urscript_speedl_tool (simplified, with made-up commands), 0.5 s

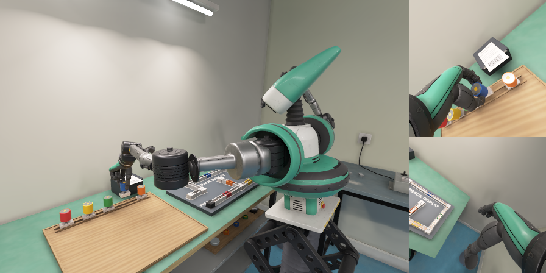R 394 85 1295, 0 100 0, -75 0 66, 96, tips 15 -12 123, 21 106 124, 4 106 125, -13 107 122, -28 104 102. L -340 425 900, -1 100 0, 71 0 -70, 28, tips 15 -27 124, 24 -70 125, 6 -69 125, -10 -42 56, -22 -42 51. Base. Camera 1351, 1 21 98, 100 -3 0

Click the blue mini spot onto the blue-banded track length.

right: speedl(in_tool([0.000, 0.000, 0.000, 0.00, 0.00, 0.00]), a=5)
right: rq_move(0)
right: set_thumb([0.000, 0.000, 0.000])
right: set_index([0.000, 0.000, 0.000])
right: set_middle([0.000, 0.000, 0.000])
right: set_ring([0.000, 0.000, 0.000])
right: set_little([0.000, 0.000, 0.000])
left: speedl(in_tool([0.157, 0.011, -0.080, 0.00, 0.11, -0.02]), a=5)
left: rq_move(223)
left: set_thumb([0.002, -0.012, -0.006])
left: set_index([0.000, 0.006, -0.002])
left: set_middle([0.001, 0.006, -0.004])
left: set_ring([0.000, 0.000, 0.000])
left: set_little([0.000, 0.000, 0.000])
set_base([0.000, 0.000, 0.000])
